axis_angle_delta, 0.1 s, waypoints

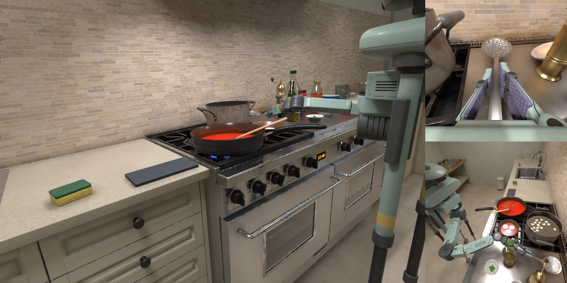R 906 -123 973, 94 -5 -33, -5 -100 0, 13. Base. Camera -186 856 1224, 85 -45 -27, -49 -87 -6

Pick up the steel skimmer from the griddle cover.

position: 0.1 0.1 6.6; rotation: -0.22 0.94 0.27 4.7; gripper: 0.0
base: 0.0 0.0 0.0
